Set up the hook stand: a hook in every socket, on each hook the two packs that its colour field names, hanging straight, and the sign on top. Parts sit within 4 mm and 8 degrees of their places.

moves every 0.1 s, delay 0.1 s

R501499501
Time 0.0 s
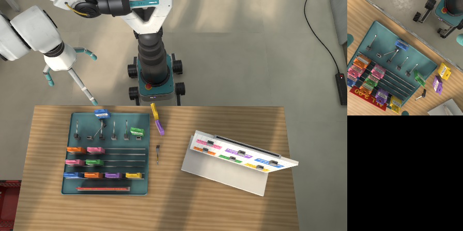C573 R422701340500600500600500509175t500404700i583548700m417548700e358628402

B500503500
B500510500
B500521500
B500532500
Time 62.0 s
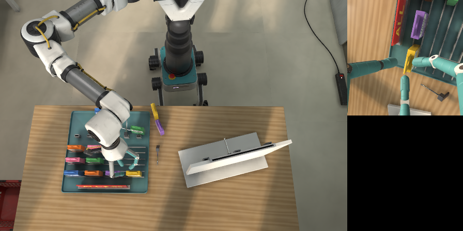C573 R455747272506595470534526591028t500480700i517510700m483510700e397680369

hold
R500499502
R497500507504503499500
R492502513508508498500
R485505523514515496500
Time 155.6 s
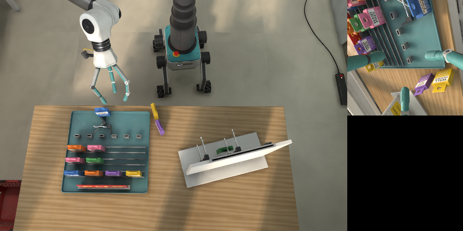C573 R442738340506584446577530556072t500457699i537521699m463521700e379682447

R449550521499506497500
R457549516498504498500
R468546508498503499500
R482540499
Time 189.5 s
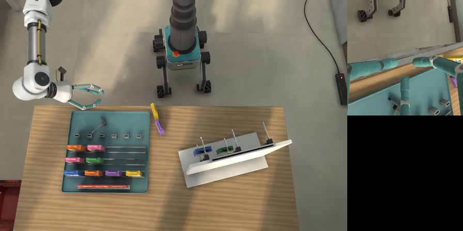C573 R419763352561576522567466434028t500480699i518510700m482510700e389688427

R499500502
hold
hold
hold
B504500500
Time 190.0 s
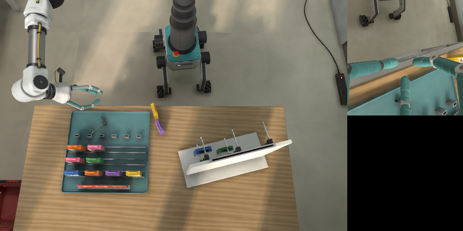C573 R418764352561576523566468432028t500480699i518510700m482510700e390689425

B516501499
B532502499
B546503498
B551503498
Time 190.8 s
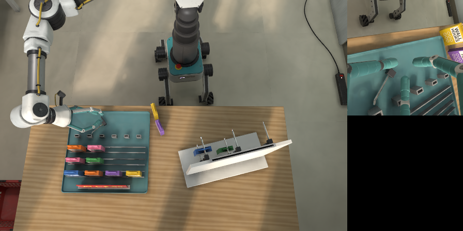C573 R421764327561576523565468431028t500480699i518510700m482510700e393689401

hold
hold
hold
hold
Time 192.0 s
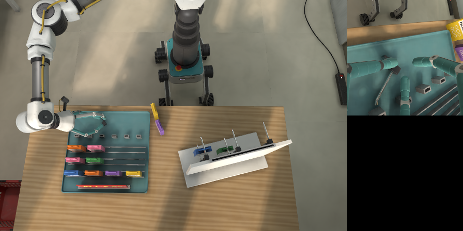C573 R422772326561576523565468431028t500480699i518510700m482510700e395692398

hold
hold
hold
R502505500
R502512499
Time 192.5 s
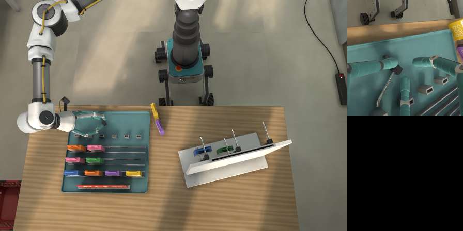C573 R422773326561576522565468431028t500480699i518510700m482510700e394693398

R502516499
R502516500
hold
R501504502
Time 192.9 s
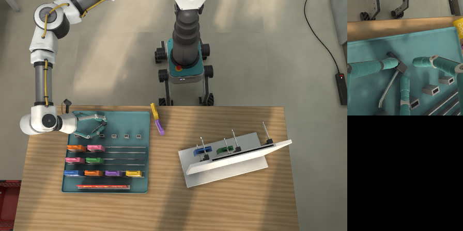C573 R422778325561576523565468431028t500480699i518510700m482510700e396695396

hold
R501499502
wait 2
Rt500504500i495497500m505497500
hold
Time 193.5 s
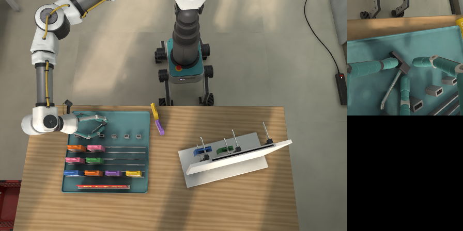C573 R422780325561576522565468431028t500480699i518510700m482510700e396695396

Rt500504500i495497500m505497500
Rt500504500i495497500m505497500
Rt500504500i495497500m505497500
Rt500505500i495497500m505497500
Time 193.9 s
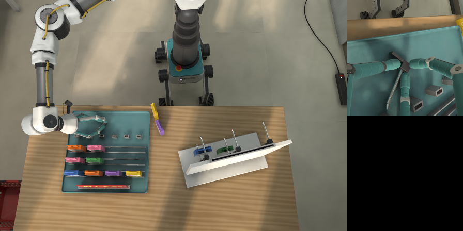C573 R422780325561576522565468431015t500485699i512507700m488507700e396695396

Rt500499500i495497500m506496499
Ri495497500m502498499
Rt500505498i496498498m505496497
Rt500510497i490495495m510494495
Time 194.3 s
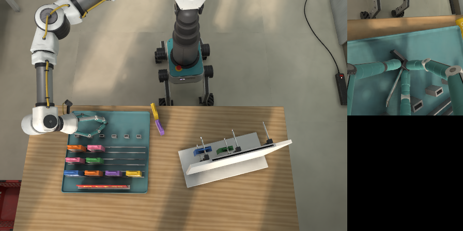C573 R422780325561576522565468431009t500485700i507504700m492505700e396695396

hold
hold
Rm506496498
hold
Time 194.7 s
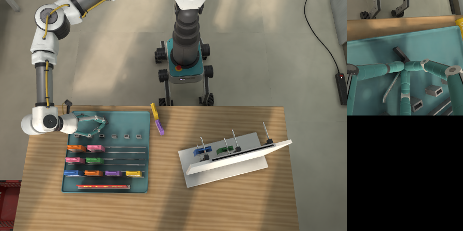C573 R422779325561576522565468431000t500492698i505502698m496503698e396695396

hold
Rt500502499i495498498m504497498
Rt500496501i502502500m497501500
Rt500490501i510507501m490505501
Rt500488502i512508502m487507502
Ri510506501
hold
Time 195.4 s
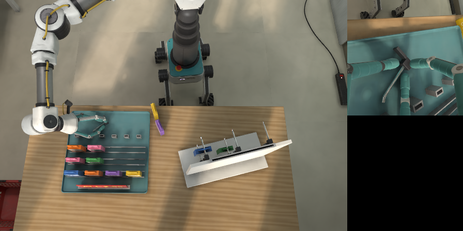C573 R422780325561576522565468431024t500481699i515509700m485509700e396695396

Rt500499500i501501500m499501500
hold
R502494502500498500500
R503486502499495501500e506494492
R506482501499485503500
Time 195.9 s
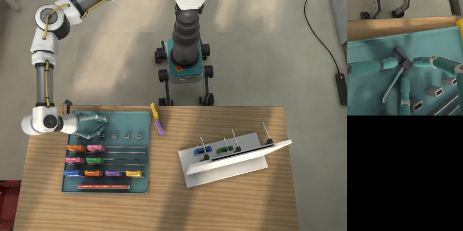C573 R422779325560576523566468432028t500480699i518510700m483510700e396695396

R511483502498472505500
R514488502498465506500
R515492502498465506500
R510494503498474505500
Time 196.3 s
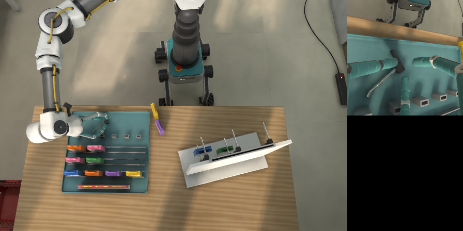C573 R424775326547580538585471456028t500479699i518510700m483510700e401692389

R506496503499485503500
hold
R501499502
hold
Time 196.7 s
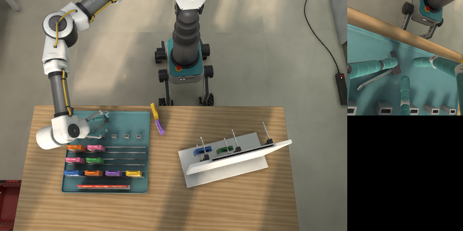C573 R426774327537582545592473472028t500479699i518510700m483510700e406692385

hold
R501505502e506502494
R501511502
R501515501
R500514501
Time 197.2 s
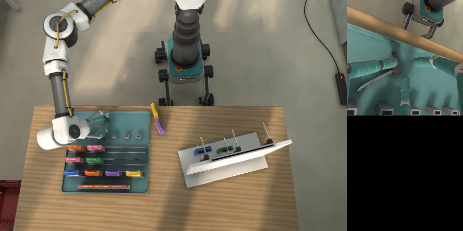C573 R425776327537581545592473472028t500479699i518510700m483510700e406692384

R500509502
R501504502
hold
hold
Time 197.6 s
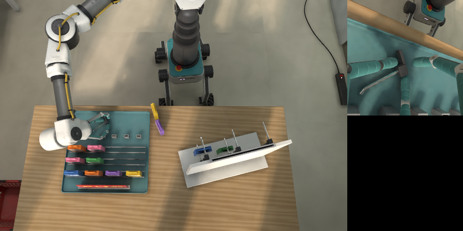C573 R425780327537582544592473472028t500480699i518510700m483510700e407694384

Rt500505500i495497500m504497500
hold
Rt500505500i495497500m504497500
Rt500499500i495497500m499499500
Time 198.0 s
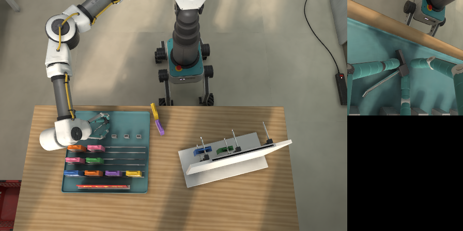C573 R425780327537582544592473472020t500483700i513508700m486509700e407694384

Ri495497500
Ri495497500
Ri495497500
Rt500501499i498499499m501498499
Rt500508497i490494495m510493496
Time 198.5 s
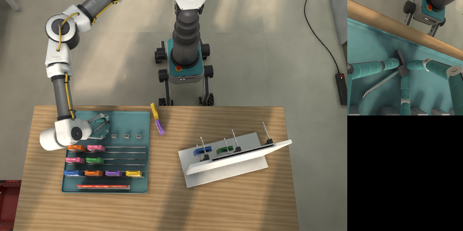C573 R425780327537582545592473472017t500482700i508505700m485509700e407694384

Rt500515495i482489491m519489492
Rt500516495i481489491m521488492
Rt500512497i485492494m516490494
Rm515489494
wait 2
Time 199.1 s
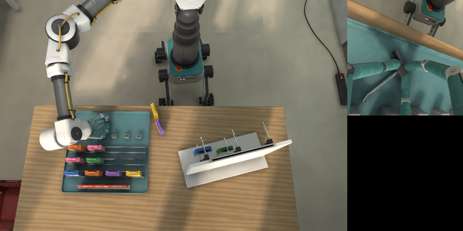C573 R425780327537582545592473472011t500485699i505503699m488508699e407694384

R501489502i485493494
R503478503m515488494
R512465510498500502500t500512496i489495495
R523459519496500503500i492496496m515487493
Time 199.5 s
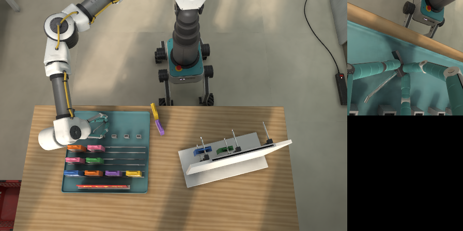C573 R426776327537582545592473472009t500485699i502501697m488508699e406693384

R539461530494500505500e470476536
R551469538492500507500e470480539
R562475542491501511500e475483535
R567476542490502515500t500514495i490495496m517484492
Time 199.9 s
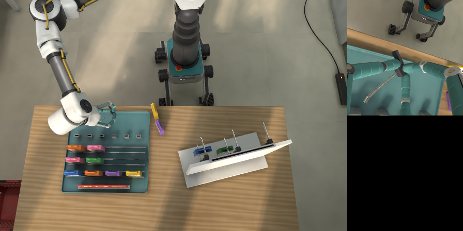C573 R438765336531587538594478474009t500485699i502501697m488508699e397685396

R571475539489504519500t500513495i492496497m515485492
R574475535488505521500m516484492e509475495
R577479529488506524500t500515495i489495496m518483491
R580483523488507525500t500517494i487493495m520481490
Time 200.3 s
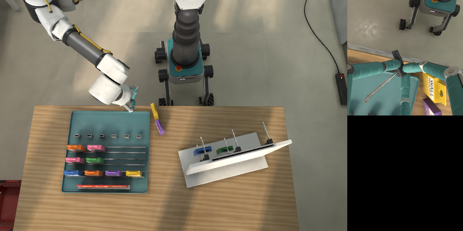C573 R460758347511596525596496472009t500485698i502501697m488508699e394679401

R582492514487507525500t500518493i486493494m521481488e564463446
R582500505487507524500t500515494i490495495m519482490e581465441
R581508497487507522500t500512496i495497498m515485492e596470442
R580514491488506521500m515484492
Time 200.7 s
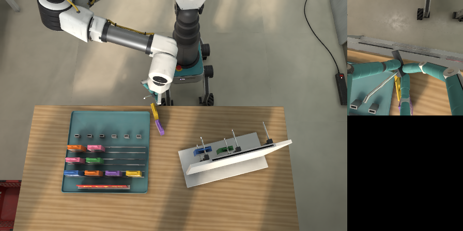C573 R489756350480597509590522462008t500485698i501501697m487507699e422663379

R579518486489505519500t500513496i495498498
R577520483490504518500
R576521481492503516500e612513474
R574522479494502515500e609521483
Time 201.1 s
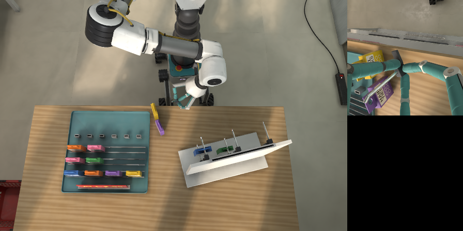C573 R510761344461592501582536455009t500485698i501501697m487507699e451661367

R572523478496501513500t499516495i493497498m518482491e601528493
R567525479497500510500t499517494i491495496m520481489
R550529483498500507500t499519493i489494495m522479488
R532532490499499504500t499518493
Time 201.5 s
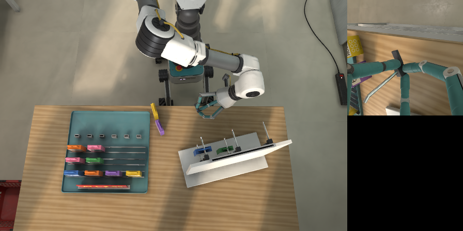C573 R533769336447585498575546452008t500485698i501501697m487507699e487670363

R514531495
R505527499t499513496i497499499m514484492
R501517500499500500500t499513496
Rt499513496m516483491
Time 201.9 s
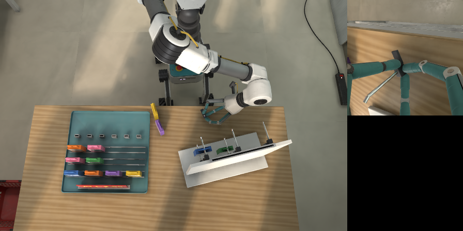C573 R539780334445583498574548452009t500485698i501501697m487507699e499680363

Rt499514495m517483491
hold
hold
R500499501498500498500
R500499502496500496500
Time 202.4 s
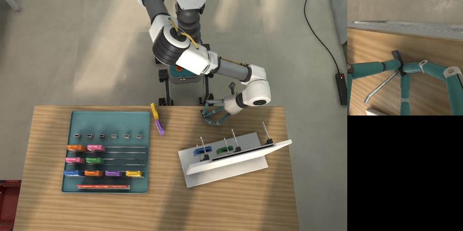C573 R539781334445583498574548452009t500485698i502501697m487507699e499681363

R499500502494500493500e485490497
R498500503493500492500
R499500503493500492500
R499500502
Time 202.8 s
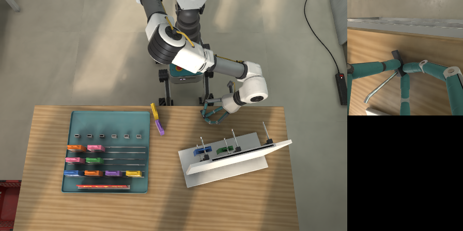C573 R539782334450586493576540449009t500485698i502501697m487507699e495678362

R500501502
R501502501
R501502501
R501502501
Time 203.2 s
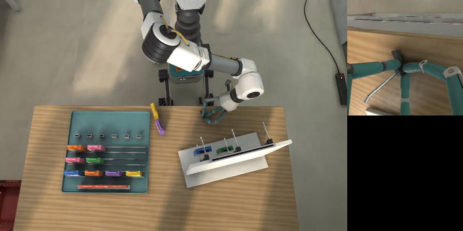C573 R538782334454588489578534448009t500485698i502501697m487507699e492677362

Rt499513496i497498499
R501502501
R501499501t499515495i496497499m519482490
Rt499516495i495497499m520481489
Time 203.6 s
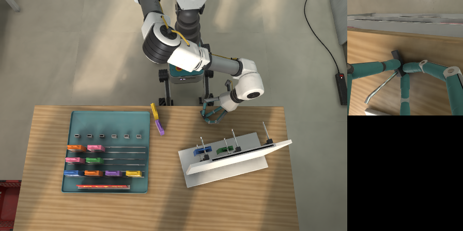C573 R539782334454588489578535448009t500485698i502501698m487507699e492677362

Rt499516495
R500499501t499516495i495497498
Rt499516495m520480489
hold
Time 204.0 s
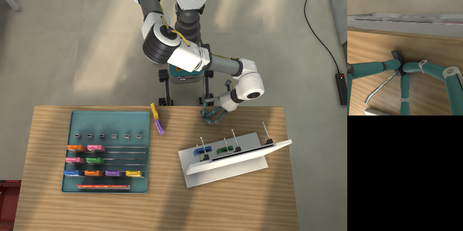C573 R539782334454588489578535448008t500485698i502501698m487507699e492677362

Rt499512496i497498499m516485492
Rt500504499i499499500m505495498
Rt500499500i501500500m499500500
Rt500499500i501501500m499501500
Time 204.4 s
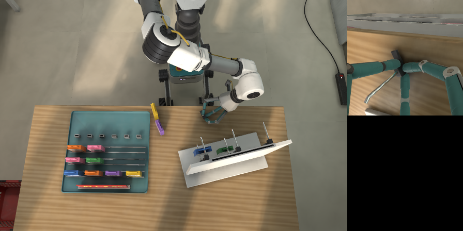C573 R539782334454588489578535448009t500484698i502501698m487507699e492677362

Rt500499500i502501500m499501500
Rt500498500i503502500m498501500
Rt500495500i506504501m496502500
Rt500494500i511507501
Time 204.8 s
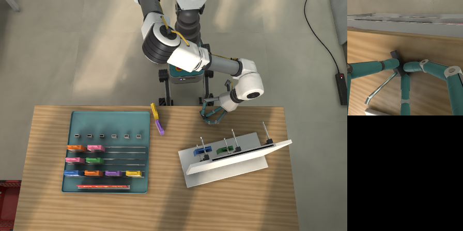C573 R538782334454588489578535448015t500481699i504502698m484509699e492677362

Rt500497501i515509502m498501500
Rt500501500i517510502
Rt500503500i517510503
Rt500502500i517510504
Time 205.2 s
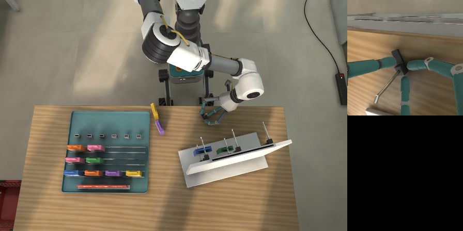C573 R538782334454588489578535448024t500477699i510505696m482511699e492677362

Ri517510505
Ri517511505
Ri518512506
Ri518512506
Ri519513506
R500500501502497498500i520514506
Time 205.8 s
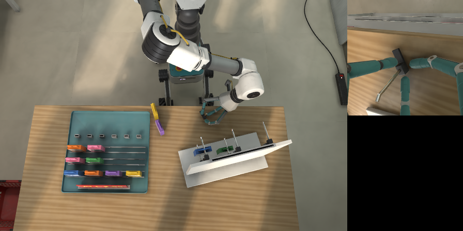C573 R538781334454588489578534448026t500479699i514507697m482511699e492677362

R498495500506493494500i520514507
R495492499511485489500i521515507
R493494497517477484500
R492496497520469481500
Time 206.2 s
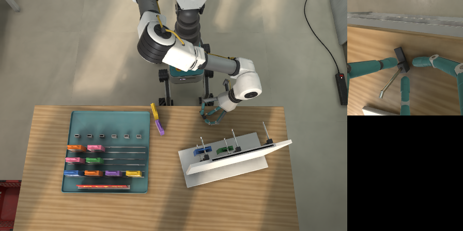C573 R538780333460591491583532455030t500479699i520511700m482511699e486676361

R492499496522465480500
R493499496521463481500i507503501e451516498
R494499496519461483500i500499499
R496498497516459486500i488492497
